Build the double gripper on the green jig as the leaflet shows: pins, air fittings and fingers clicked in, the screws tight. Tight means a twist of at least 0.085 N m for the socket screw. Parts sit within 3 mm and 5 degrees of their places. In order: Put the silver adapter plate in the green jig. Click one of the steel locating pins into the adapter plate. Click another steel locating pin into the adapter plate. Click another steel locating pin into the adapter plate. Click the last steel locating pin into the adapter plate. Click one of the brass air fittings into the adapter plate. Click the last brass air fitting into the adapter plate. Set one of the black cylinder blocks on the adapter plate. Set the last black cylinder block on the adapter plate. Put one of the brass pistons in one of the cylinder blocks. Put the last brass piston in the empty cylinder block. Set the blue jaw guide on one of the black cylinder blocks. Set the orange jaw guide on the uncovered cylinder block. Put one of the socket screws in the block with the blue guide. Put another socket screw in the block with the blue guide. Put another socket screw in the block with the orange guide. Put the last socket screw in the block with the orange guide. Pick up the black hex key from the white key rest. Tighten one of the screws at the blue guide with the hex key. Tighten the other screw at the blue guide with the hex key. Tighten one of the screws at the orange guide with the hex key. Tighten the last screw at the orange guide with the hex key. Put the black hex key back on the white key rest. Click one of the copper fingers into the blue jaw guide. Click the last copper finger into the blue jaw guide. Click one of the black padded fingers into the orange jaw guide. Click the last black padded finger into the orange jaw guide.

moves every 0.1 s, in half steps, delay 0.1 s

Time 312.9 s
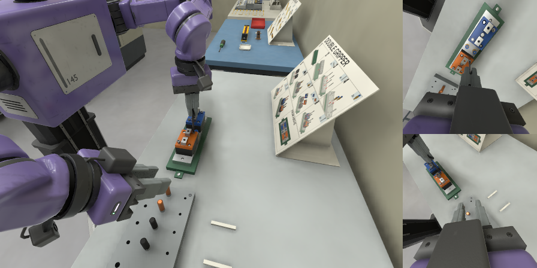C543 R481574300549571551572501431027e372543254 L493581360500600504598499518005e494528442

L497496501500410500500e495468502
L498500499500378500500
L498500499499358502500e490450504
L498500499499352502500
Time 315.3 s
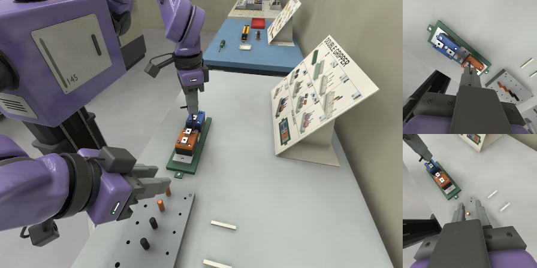C543 R480574300549571551572501431027e372543254 L494580360504600502535500406005e458478421

L500502500500440500500
L500506500e507504499
L499508502
L500506500
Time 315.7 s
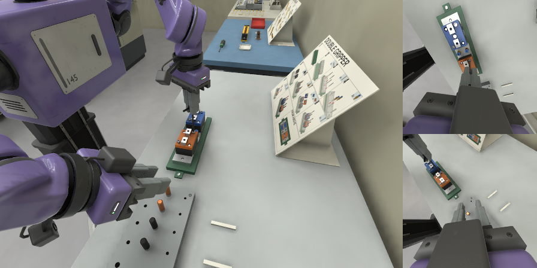C543 R480574300549571551572501431027e372543254 L494580360504600503572500431005e454478417

L499508502
L500508500
L500508500
L499508502
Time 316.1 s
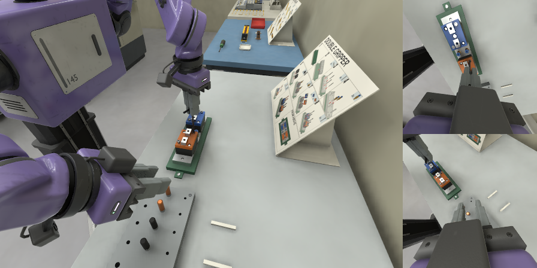C543 R480574300549571551572501431027e372543254 L494582360504600503572499431005e456478417

hold
hold
hold
L500504500500524500500
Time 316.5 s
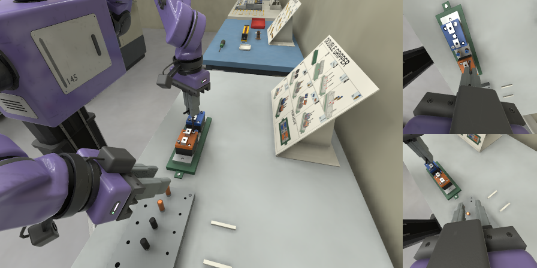C543 R480574300549571551572501431027e372543254 L494582360504600503572499431005e456478417

L500504500500554500500
L500506500500594500500
L500506500501624503500e560520550
L500506500501642503500
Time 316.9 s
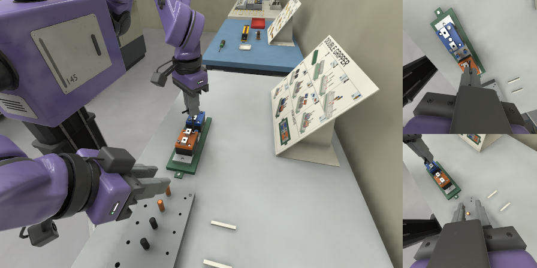C543 R480574300549571551572501431027e372543254 L494582360505600502552499415005e458479420

L500506500501650503500e574538562
L500506500501652503500
L500506500502652501500e571552559
L498506499502652501500
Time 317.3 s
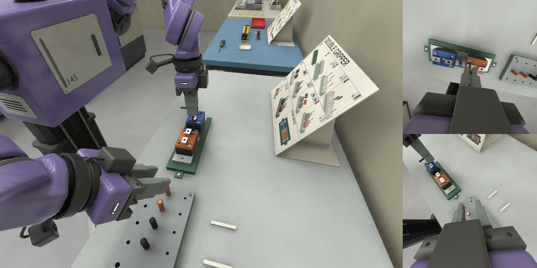C543 R480574300549571551572501431027e372543254 L494582360505600498460500408005e472486432

L497506501500652500500
L497506501501652503500e559568545
L499506502501652503500
L499506502502652501500
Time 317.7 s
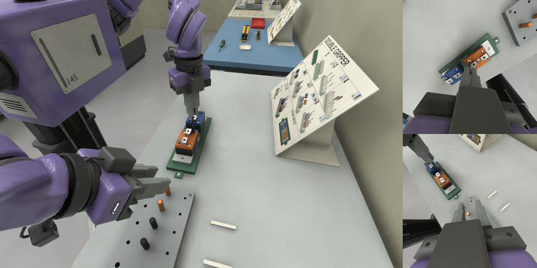C543 R480574300549571551572501431027e372543254 L493582360502600496407501462005e479493438

L499506502500654500500e543570526
L497506501500654500500
L497506501499654502500e535570516
L499506502499652502500
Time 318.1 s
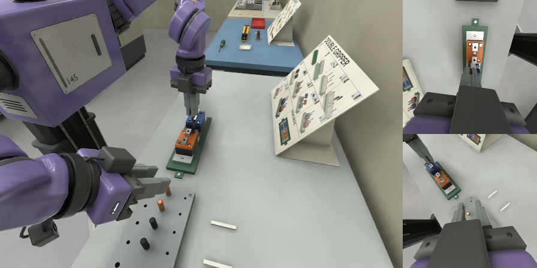C543 R480574300549571551572501431027e372543254 L493582360499600497413500549005e487504442

L499506502499652502500e526566510
L499506502499652502500
L497506501501648503500e520562499
L499506502501628503500
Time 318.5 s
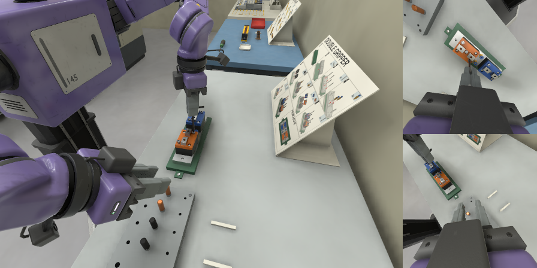C543 R480574300549571551572501431027e372543254 L493582360497600500483500599005e491514443

L499506502501602503500
L499506504499576502500
L499506504499562502500
L499506504501566503500e506530500
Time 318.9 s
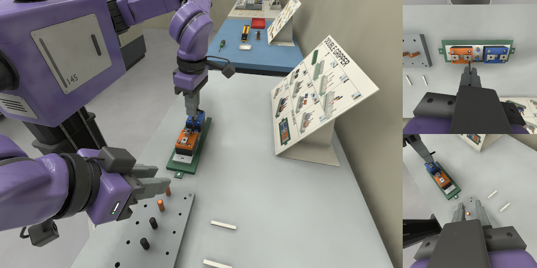C543 R480574300549571551572501431027e372543254 L493582360497600502546499589005e493520443

L499506502502576501500
L499506502502586501500
L501506503502588501500e506536496
L501506503502576501500
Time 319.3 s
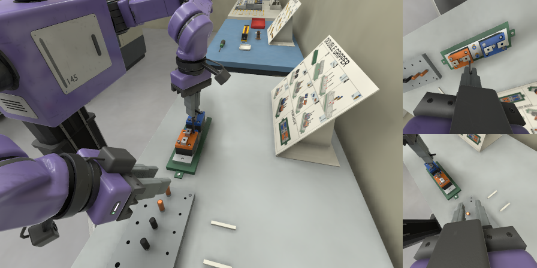C543 R480574300549571551572501431027e372543254 L493582360498600503582500558005e494526443

L501506503502560501500
L501506503500540500500
hold
hold
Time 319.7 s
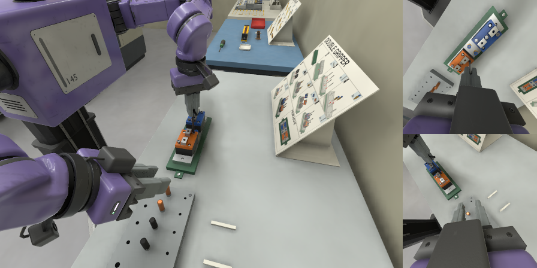C543 R480574300549571551572501431027e372542254 L493582360499600503595500531005e494528443

hold
L499506502503504499500
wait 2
L499504502503492499500
L499504502503482499500
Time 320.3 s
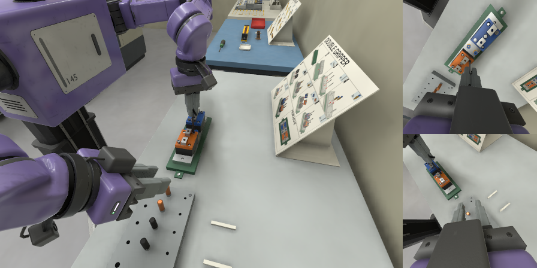C543 R480574300549571551572501431027e372542254 L493582360499600503596500529005e494529443

L499504502502472501500
L499502502500470500500
L499500502500478500500e499496502
L501494503500488500500
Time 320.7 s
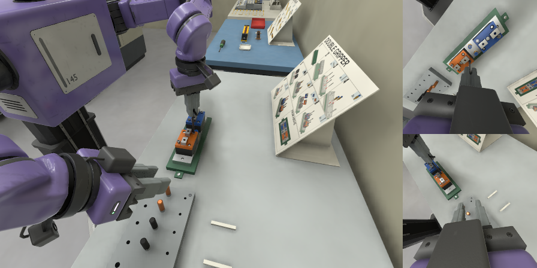C543 R480574300549571551572501431027e372542254 L493582360499600504591499541005e494527442

L501486503
L500478500502494501500
L500480500500476500500
L498484499500450500500
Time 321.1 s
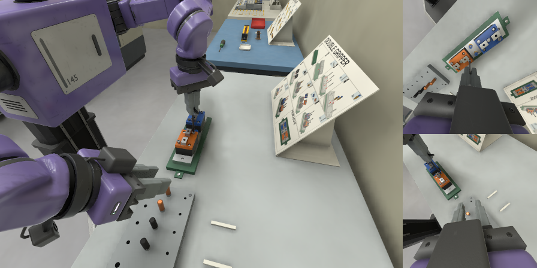C543 R481574300549571551572501431027e372543254 L493580361499600504589500546005e494526443

L500488500500416500500e493466501
L500490500500386500500e490456504
L497490497500368500500e488452504
L496490494500360500500e484446502
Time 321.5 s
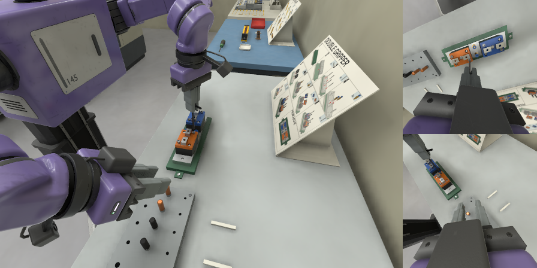C543 R481574300549571551572501431027e372543254 L493578360497600503554500584005e492518443

L491492490500360500500e481444499
L488492487500358500500e478442491
L485492483500358500500e475440486
L484494481500358500500e471438482
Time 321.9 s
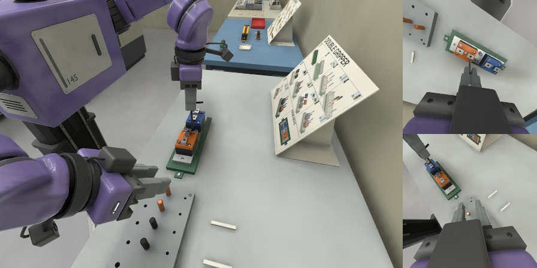C543 R480574300549571551572501431027e372543254 L492577359496600500484500599005e490510442

L482494480500358500500e467436476
L481494477500360500500e460436471
L481494477498360499500e455434467
L481496477498358499500e448436462
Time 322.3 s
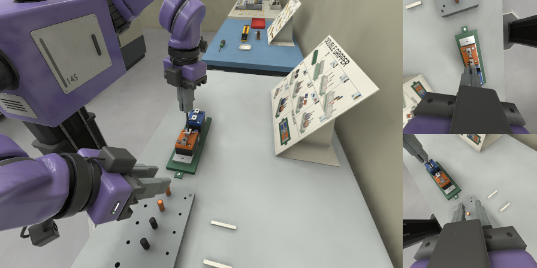C543 R480574300549571551572501431027e372543254 L488575355498600497411500545005e482497437

L480496479499358502500e444436458
L482496480499358502500e438440451
L484496481500358500500e434444450
L485498483500358500500
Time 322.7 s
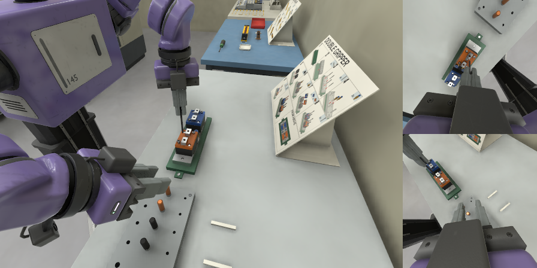C543 R480574300549571551572501431027e372543254 L485575351501600496407500464005e472486429

L488500487498358499500
L490502492498360499500
L495504496498360499500e429470450
L498504499500358500500e439480454
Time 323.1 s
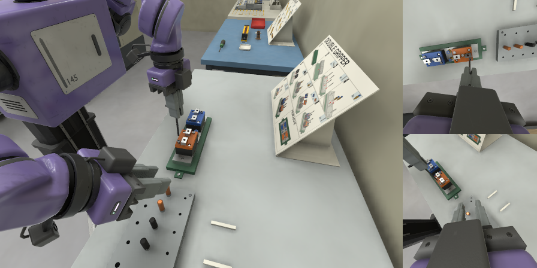C543 R480574300549571551572501431027e372543254 L483575349504600498455500411005e462480422

L502506501500358500500e465492469
L501508503500362500500e484500481
L499510502500382500500e496504488
L499510502500408500500e501504492
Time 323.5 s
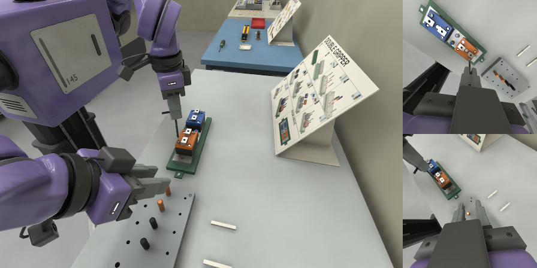C543 R480574300549571551572501431027e372543254 L483576349504600502536500407005e454478416

L499506502500444500500e501504496
hold
hold
hold
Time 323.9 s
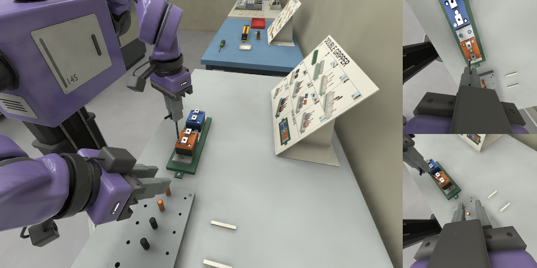C543 R480574300549571551572501431027e372543254 L483577349503600503571500429005e455479414

hold
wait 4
L500508500
L499514502
L499518502
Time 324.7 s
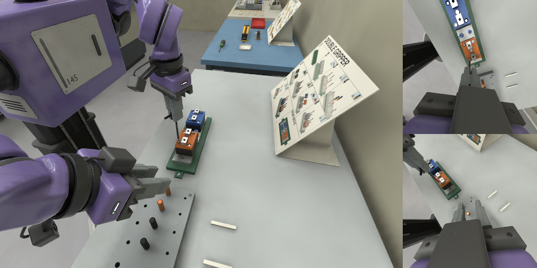C543 R480574300549571551572501431027e372543254 L483578349503600503571500430005e455479414

L499516502
L500512500
L500510500
hold
